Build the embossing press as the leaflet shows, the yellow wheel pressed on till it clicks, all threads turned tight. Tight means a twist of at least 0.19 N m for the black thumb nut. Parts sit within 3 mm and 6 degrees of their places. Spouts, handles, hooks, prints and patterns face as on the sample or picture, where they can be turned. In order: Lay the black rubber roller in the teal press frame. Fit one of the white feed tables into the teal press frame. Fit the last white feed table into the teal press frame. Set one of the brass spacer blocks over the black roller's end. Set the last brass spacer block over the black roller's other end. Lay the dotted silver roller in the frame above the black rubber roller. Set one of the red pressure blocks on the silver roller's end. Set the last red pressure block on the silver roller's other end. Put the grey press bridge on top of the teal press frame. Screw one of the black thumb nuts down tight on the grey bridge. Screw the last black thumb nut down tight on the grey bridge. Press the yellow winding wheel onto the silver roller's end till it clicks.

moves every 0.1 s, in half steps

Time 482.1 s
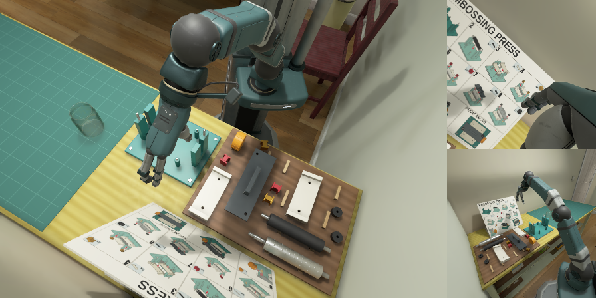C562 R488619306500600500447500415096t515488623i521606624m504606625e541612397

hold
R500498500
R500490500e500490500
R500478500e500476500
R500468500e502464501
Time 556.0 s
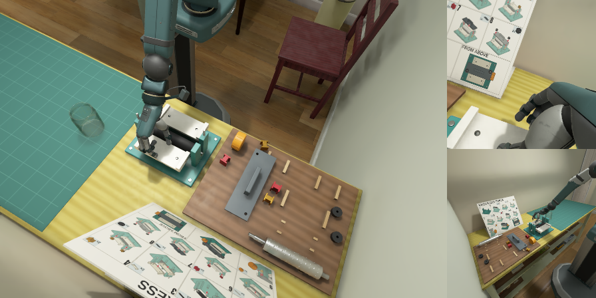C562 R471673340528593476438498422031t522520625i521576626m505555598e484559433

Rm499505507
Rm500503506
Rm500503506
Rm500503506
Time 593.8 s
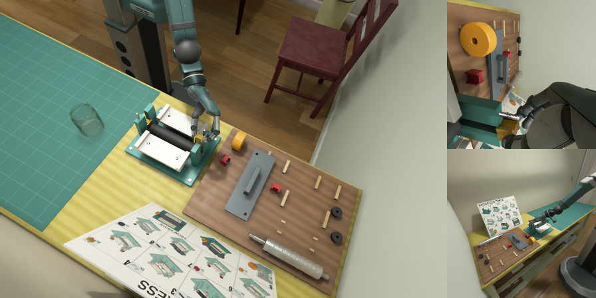C562 R500660343468562428588491453025t521533625i524570627m504574625e471563452

R500524500
R500534500
R500538497
R498540499
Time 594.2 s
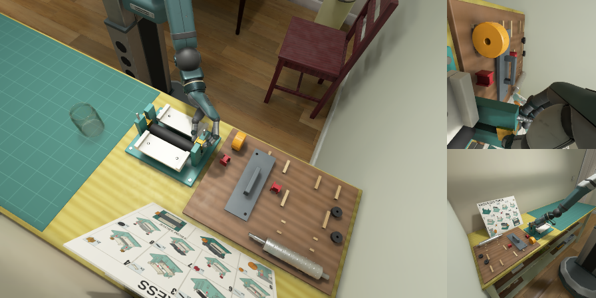C562 R500667343468561428588491454025t521533625i524570627m504574625e472567448

R498540499
R500542500
R500538497
R498532499
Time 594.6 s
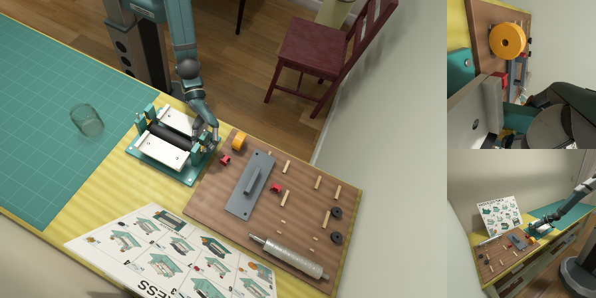C562 R500675343468561428588491454025t521533625i524570627m504574625e473572444

R498520499
hold
R500500500
Rt501500499
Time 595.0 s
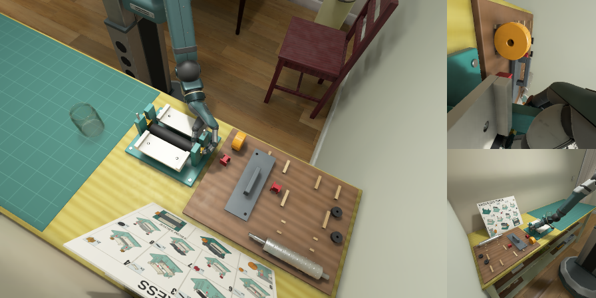C562 R500677343468561428588491454025t521533625i524570627m504574625e474573443

Rt504496499i498503499
Rt505496499
Rt505494499
R499502502500500500500t506490500i498503499
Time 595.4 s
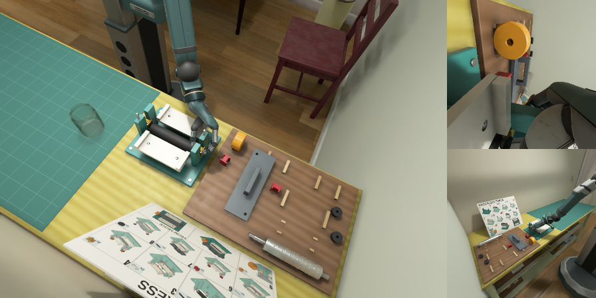C562 R500676343468561427588491454030t522528624i522573626m504574625e474573443

Rt506488500i499501499
Rt506488500i499500499
Rt506488500i500499500
Rt507491500
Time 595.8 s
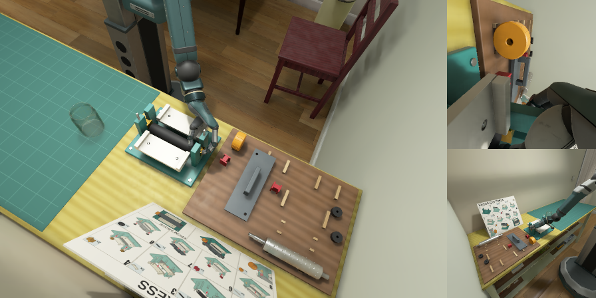C562 R500676343468561427588491454041t522518624i521573625m504574625e474573443

Rt508496500
Rt508501500
Rt508504500
Rt508504500
hold
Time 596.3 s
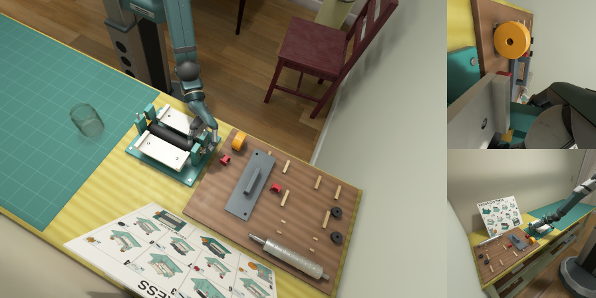C562 R500676343468561427588491454040t523518625i521573625m504574625e474573443

hold
R502480501
R502454501t508502499
R498420499501502496500t504502499
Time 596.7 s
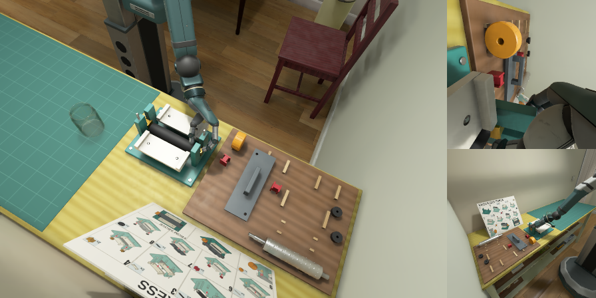C562 R500670343468561428588491454038t530521624i521573625m504574625e473570445

R491406498504506493500t498501500
R477426493510514485500t496501500
R465458489515520479500
R459482486518524476500
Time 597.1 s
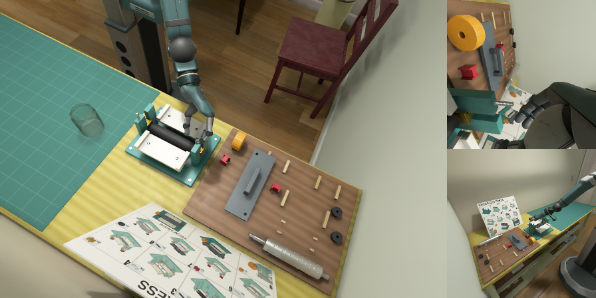C562 R495657342469570436581485444037t527522624i521573625m504574625e469563452

R459492486519524474500
R458498488519526474500
R461498487518526476500
R458498488517526477500
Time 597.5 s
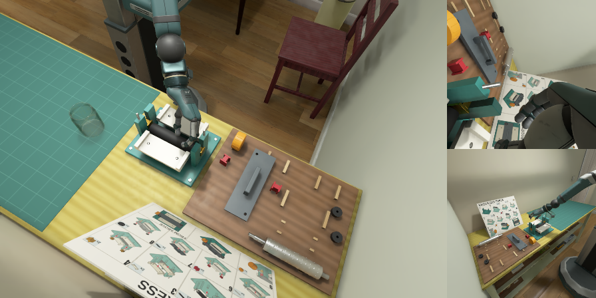C562 R487657340472583452566481428037t526522624i521573625m504574625e465562452

R459498486515526476500
R458498488515526476500
R459498489515528476500
R458498488515528476500
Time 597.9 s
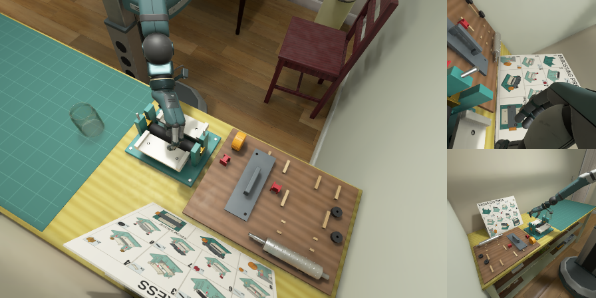C562 R479657338480592467547479414037t526522624i521573625m504574625e462563450

R458498488514528478500
R458498488514528478500
R459498489514528478500
R458498488513530479500
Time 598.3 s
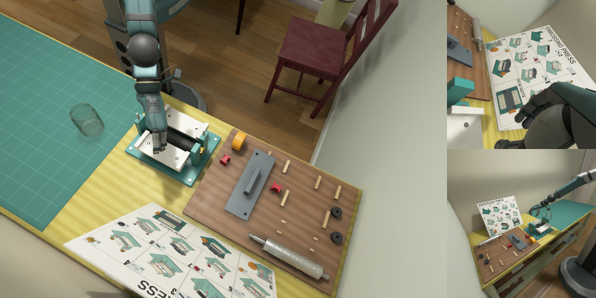C562 R471657336489597480525483405037t526522624i521573625m504574625e459564449

R457500489511530478500
R457500489511530478500
R459498489513530479500
R458498491513530479500
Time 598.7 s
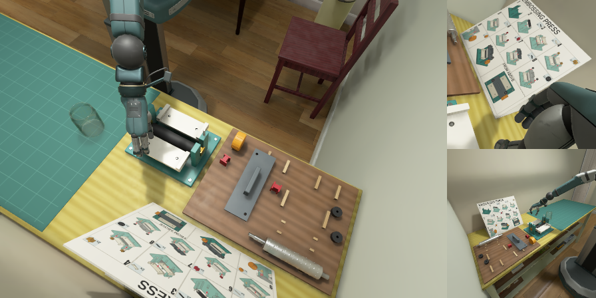C562 R463657334502599489502489401037t526522624i521573625m504574625e456566447

R458500491510530479500
R457500489510532479500
R457500489511532481500
R458500491511532481500
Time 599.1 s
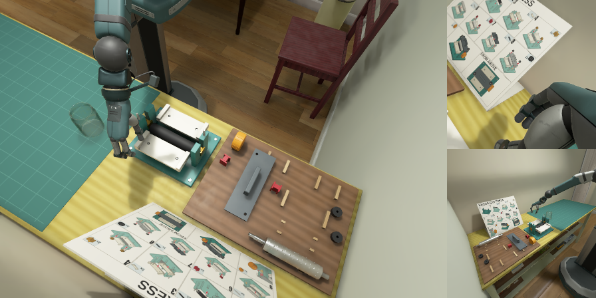C562 R455657332515599495478498402037t526522624i521573625m504574625e452568444

R458502491508532481500
R460500492508532481500
R461500493509530484500
R470500495508522488500
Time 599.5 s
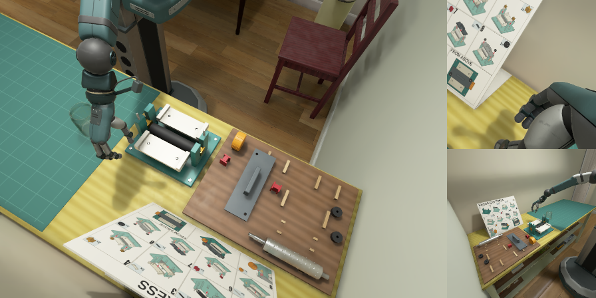C562 R448657331527596496458508410037t526522624i521573625m504574625e449571442

R477500496505516491500
hold
hold
R500500500500500500500
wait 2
Rt499496501i500505501m500502501
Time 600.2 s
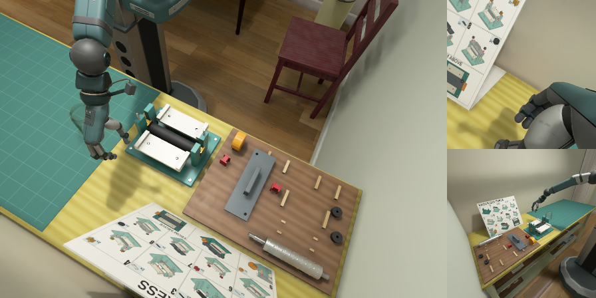C562 R446657330529596496453511412037t526522624i521573625m504574625e448572441

Rt496486502i500515502m500510502
Rt492475501i500524501m500521502
Rt490472498i500524498m500526500
Rt492479497i500518497m500523498
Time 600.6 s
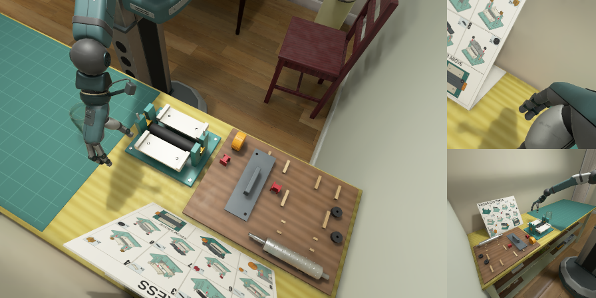C562 R446657330529596496453511412088t518496625i521599626m504597627e448572441

Rt496488497m500513498
hold
hold
hold
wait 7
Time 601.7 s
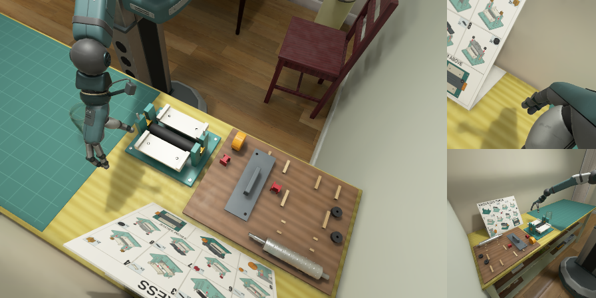C562 R446657330529596496453511412096t515488623i521606624m504606625e448572441

B503500500
B510500500
B519500500
B527500499
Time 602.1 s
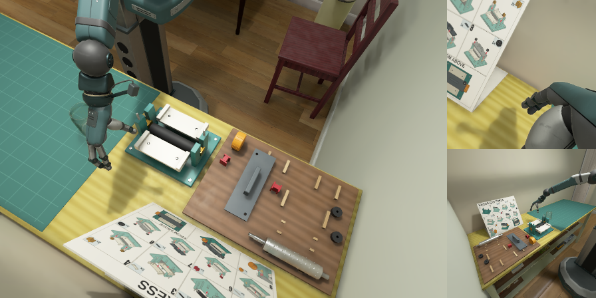C562 R449657329529595496453511412096t515488623i521606624m504606625e451572439

B534500499
B541500499
B548500499
B554500499
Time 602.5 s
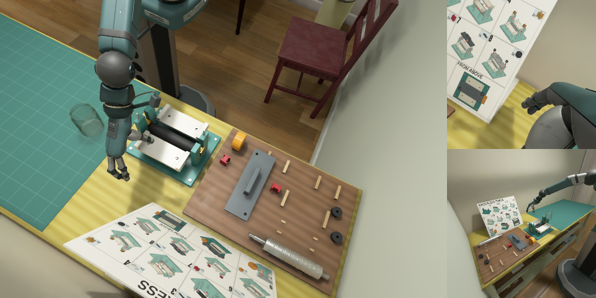C562 R463657321529595496453511412096t515488623i521606624m504606625e465572432

B559500499
B564500499
B568500499
B571500499
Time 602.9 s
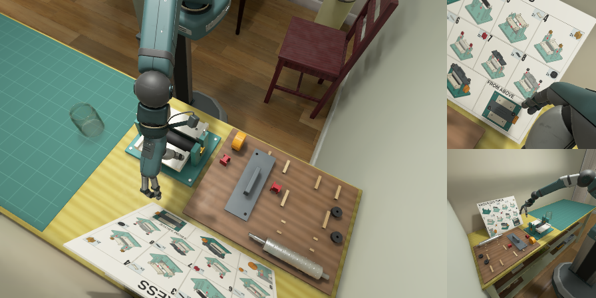C562 R485657308529596496453511413096t515488623i521606624m504606625e488572419

B573500499
B575500498
B575500498
B574500498
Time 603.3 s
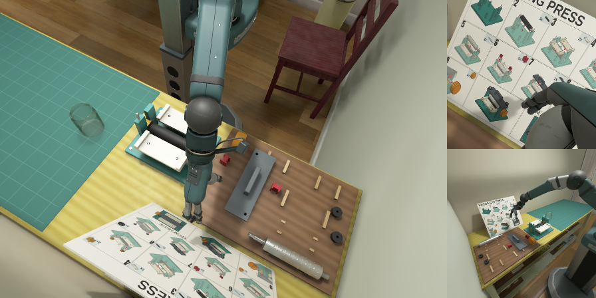C562 R512657294529596496452511413096t515488623i521606624m504606625e515572404

B573500499
B571500499
B568500499
B563500499
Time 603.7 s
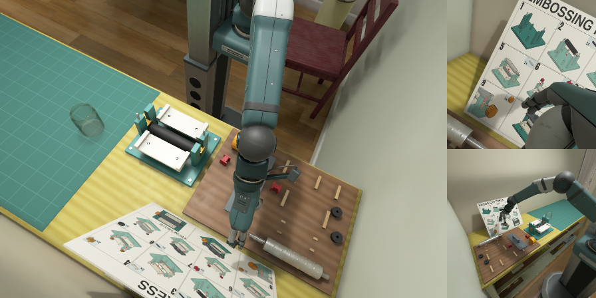C562 R537657279529596496452511413096t515488623i521606624m504606625e540572390

B559500499
B554500499
R500500500 B547500499
B540500499
